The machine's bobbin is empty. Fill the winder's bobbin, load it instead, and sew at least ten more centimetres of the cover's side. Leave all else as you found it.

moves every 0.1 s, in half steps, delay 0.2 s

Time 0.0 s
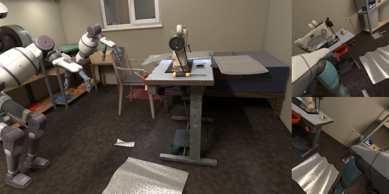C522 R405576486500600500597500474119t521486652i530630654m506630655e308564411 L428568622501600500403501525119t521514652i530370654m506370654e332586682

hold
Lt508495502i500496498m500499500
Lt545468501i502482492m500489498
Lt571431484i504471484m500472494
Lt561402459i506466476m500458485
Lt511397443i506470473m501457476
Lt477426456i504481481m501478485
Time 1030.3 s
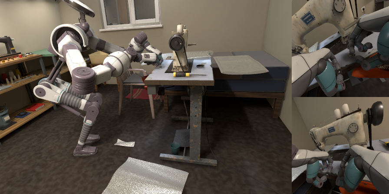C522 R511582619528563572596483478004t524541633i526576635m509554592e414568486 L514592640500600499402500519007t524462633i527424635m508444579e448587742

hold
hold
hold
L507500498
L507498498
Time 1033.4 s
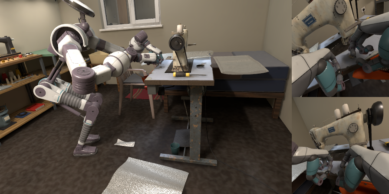C522 R511582619528563572596483478004t524541633i526576635m509554592e414568486 L515590639500600499402500519007t523462633i527425635m508444579e449586741

hold
L506502499
hold
hold
hold
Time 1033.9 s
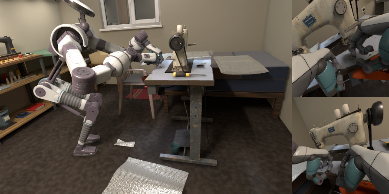C522 R511582619528563572596483478004t524541633i526576635m509554592e414568486 L515589639500600499402500519007t523462633i527425635m508444579e449586741

L504504499
L504502499
hold
hold
hold
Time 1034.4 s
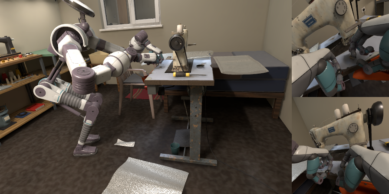C522 R511582619528563572596483478004t524541633i526576635m509554592e414568486 L515589639500600499402500519007t523462633i527425635m508444579e450585741

L504506499t503489496
L506506499
hold
hold
hold
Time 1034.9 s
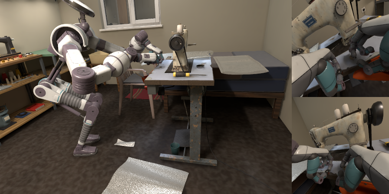C522 R511582619528563572596482478004t524541633i526576635m509554592e414568486 L515589639500600499402500519007t524462632i527425635m508444579e450585741

L502502500
L502498500
L504496499
L507496498
hold
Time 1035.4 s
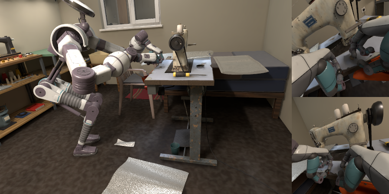C522 R511583619528563572596483478004t524541633i526576635m509554592e414568486 L516588639500600499402500519007t525462632i526424635m508444579e450585740

hold
hold
L502502500499500498500
L506506499498500493500
L509508498498502491500
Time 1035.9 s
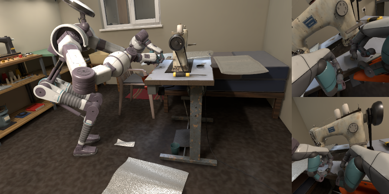C522 R511582619528563572596483478004t524541633i526576635m509554592e414568486 L516588639500600499402500519007t525461632i526424635m508444579e450585740

L507508498498502491500
L507508498498500493500
L507510498498500493500
L508508500498500493500
L506508499498500493500
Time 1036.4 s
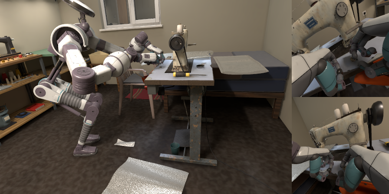C522 R511582619528563572596483478004t524541633i526576635m509554592e414568486 L519590638507600497402507520007t525461632i526424635m508444579e448587741

L504504499499500494500
hold
hold
hold
L500502500
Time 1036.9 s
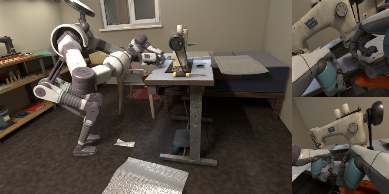C522 R511582619528563572596483478004t524541633i526576635m509554592e414568486 L520591638511599496403511520007t525461632i526424635m508444579e447588742

L500504500
hold
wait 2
Lt501495499i501505498
Lt500499500i500501500
Lt500501500i500499500
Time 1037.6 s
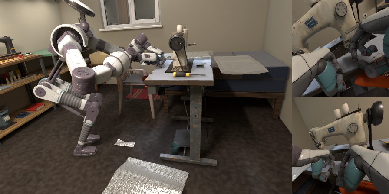C522 R511582619528563572596483478004t524541633i526576635m509554592e414568486 L520591638511599496403511520007t525461633i526423635m508444579e447589742

hold
hold
Lt500500499
hold
hold
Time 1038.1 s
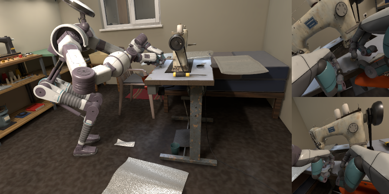C522 R511582619528563572596483478004t524541633i526576635m509554592e414568486 L520591638511599496403511520010t525463633i526422636m508444579e447589742

hold
Lt501501500i500499499
hold
Lt500502500i500499499
Lt500501500i500499500
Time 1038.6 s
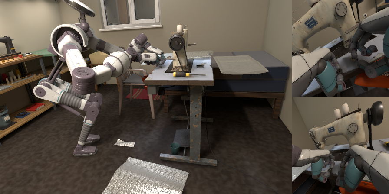C522 R511582619528563572596483478004t524541633i526576635m509554592e414568486 L520591638511599496403511520011t525464632i526421635m508444579e447589742

Lt499500500m500501503
Lt499499501m500502508
Lm500502509
Li500499501m500500509
hold
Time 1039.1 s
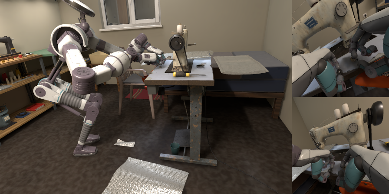C522 R511582619528563572596483478004t524541633i526576635m509554592e414568486 L520591638511599496403511520011t524464633i526420635m508446587e447589742

Lm500499504
hold
Lt500498499i500503499m500500501
Lt500499500i500502500m500500501
Li500501500
Lt500498499i500502499m500500498
Lt500497499i500503499m500501496
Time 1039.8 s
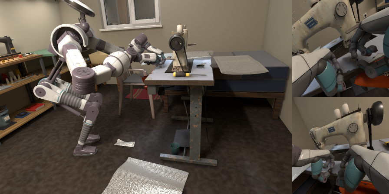C522 R511582619528563572596483478004t524541633i526576635m509554592e414568486 L520591638511599496403511520010t524464633i526421635m508445593e447589742

Lt500497499
Lm500500496
Lt500497499i500503499m500500496
Lm500500496
Lm500500496
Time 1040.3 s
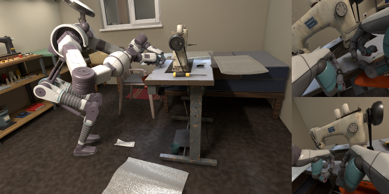C522 R511582619528563572596483478004t524541633i526576635m509554592e414568486 L520591638511599496403511520007t524462633i526422635m509446586e447589742

Lt500498500i500502499
Lm500499499
hold
Lt500499500i500501500m500500502
Lt500498499m500500503
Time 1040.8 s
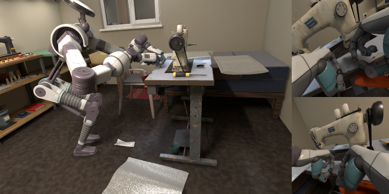C522 R511582619528563572596483478004t524541633i526576635m509554592e414568486 L520591638511599496403511520008t524462633i526422635m509445583e447589742

Lt501495498i501505498m500500502
Lt501492497i501508497m500500499
Lt502491497i502509496m500500496
Lt501490497
Lm500500496
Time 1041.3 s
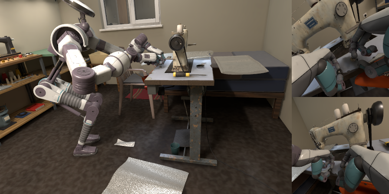C522 R511583619528563572596483478004t524541633i526576635m509554592e414568486 L520591638511599496403511520007t524461633i526423635m509445584e447589742

Li501509496m500499497
hold
hold
hold
hold
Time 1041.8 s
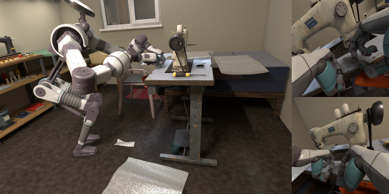C522 R511582619528563572596483478004t524541633i526576635m509554592e414568486 L520591638511599496403511520007t524461633i526423635m509444579e447589742

hold
hold
hold
hold
hold
Lt501495498i501505498
Lt500499500i500501500
Lt500501500i500499500
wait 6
L500502500
hold
hold
Li500501499
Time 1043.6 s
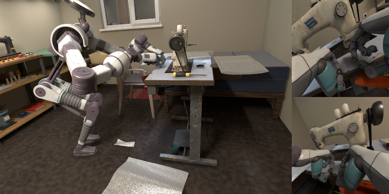C522 R511582619528563572596483478004t524541633i526576635m509554592e414568486 L520592638511599496403511520009t524463633i526421635m509444579e447589742

hold
hold
hold
Lt501498499m500501513
Lt501494498i501504499m500501511
Lt501491497i501508497m500500504
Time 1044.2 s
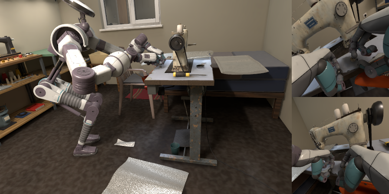C522 R511582619528563572596483478004t524541633i526576635m509554592e414568486 L520592638511599496403511520009t524463633i526422635m509445583e447589742

Lt501490496i501509496m500500496
hold
Lt501491497m500500496
Lm500500496
Lm500500496
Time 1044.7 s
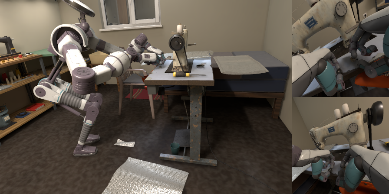C522 R511582619528563572596483478004t524541633i526576635m509554592e414568486 L520592638511599496403511520006t524460632i526422634m509446585e447589742

hold
Lm500499497
hold
hold
hold
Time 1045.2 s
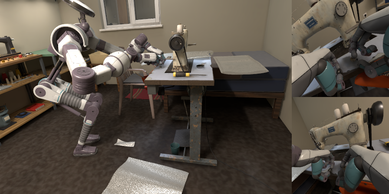C522 R511582619528563572596483478004t524541633i526576635m509554592e414568486 L520592638511599496403511520006t524460633i526422634m509445579e447589742

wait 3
L500498500
L500496500
L500494500
L500494500
hold
hold
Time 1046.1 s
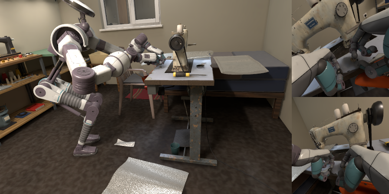C522 R511582619528563572596483478004t524541633i526576635m509554592e414568486 L520591638511599496403511520006t524460633i526422634m509445579e447588742

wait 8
L498498501501500502500e503492503
L493498502501500504500e505490503
L491498502503500505500
L489500502503500505500
L492498500503500505500
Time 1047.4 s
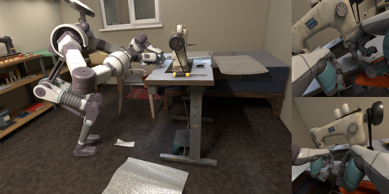C522 R511583619528563572596483478004t524541633i526576635m509554592e414568486 L519591638508600497402509520006t524460633i526422634m509445579e448587742

L492498500502500507500
L494498501
hold
hold
hold
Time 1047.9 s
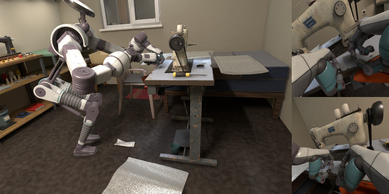C522 R511582619528563572596483478004t524541633i526576635m509554592e414568486 L517590638505600499402505520006t524460633i526422634m509445579e449586742

L498502501
L495502503
L491502502
L491502502
L491504502
L493504502
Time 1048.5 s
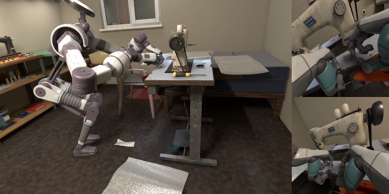C522 R511582619528563572596483478004t524541633i526576635m509554592e414568486 L515591639505600499402505520006t524460633i526422634m509445579e448587742

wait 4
L500500500
hold
hold
hold
L500502500
hold
hold
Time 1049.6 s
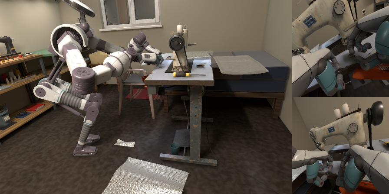C522 R511582619528563572596483478004t524541633i526576635m509554592e414568486 L514591639505600499402505520006t524460633i526422634m509445579e448587743

hold
hold
hold
L500502500
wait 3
L498500500
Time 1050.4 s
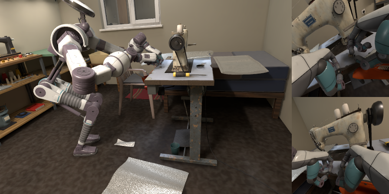C522 R511582619528563572596483478004t524541633i526576635m509554592e414568486 L514592639505600499402505520006t524460633i526423634m509445579e447587743

hold
hold
hold
L498500501
hold
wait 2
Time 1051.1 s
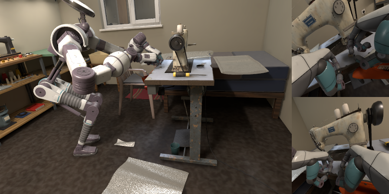C522 R511582619528563572596483478004t524541633i526576635m509554592e414568486 L514592639505600499402505520006t524460633i526423634m509445579e447588743

hold
L498500500
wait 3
L500500502
hold
hold
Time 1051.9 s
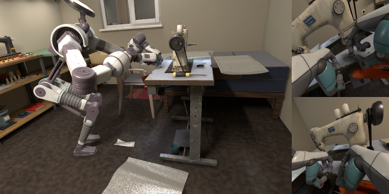C522 R511583619528563572596483478004t524541633i526576635m509554592e414568486 L514592639505600499402505520006t524460633i526423634m509445579e447588743

L498500500
hold
hold
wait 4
L502500500
hold
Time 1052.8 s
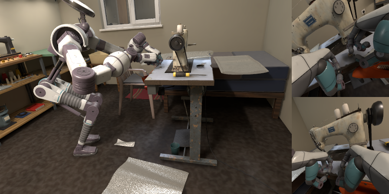C522 R511582619528563572596483478004t524541633i526576635m509554592e414568486 L513592639505600499402505520006t524460633i526423634m509445579e447588743

L502500499
hold
hold
hold
hold
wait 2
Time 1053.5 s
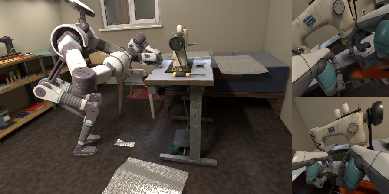C522 R511582619528563572596483478004t524541633i526576635m509554592e414568486 L514592639505600499402505520006t524460633i526423634m509445579e447588743

L502500500
hold
L502500499
hold
hold
hold
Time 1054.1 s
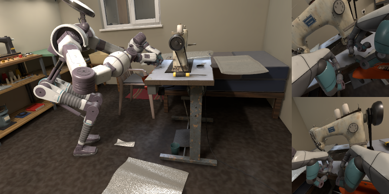C522 R511582619528563572596483478004t524541633i526576635m509554592e414568486 L514592639505600499402505520006t524460633i526423634m509445579e447588743

L498500501
hold
L496500501
L496500501
L496500501
L496500501
hold
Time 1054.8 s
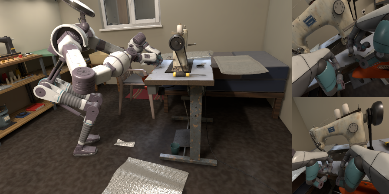C522 R511582619528563572596483478004t524541633i526576635m509554592e414568486 L513592639505600499402505520006t524460633i526423634m509445579e447588743

hold
hold
hold
L500502500
hold
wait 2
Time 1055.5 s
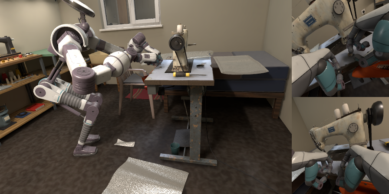C522 R511583619528563572596483478004t524541633i526576635m509554592e414568486 L513592639505600499402505520006t524460633i526423634m509445579e447588743

hold
hold
hold
L500502500
hold
hold
hold
hold
L500502500
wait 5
L502502500
hold
L502502499
hold
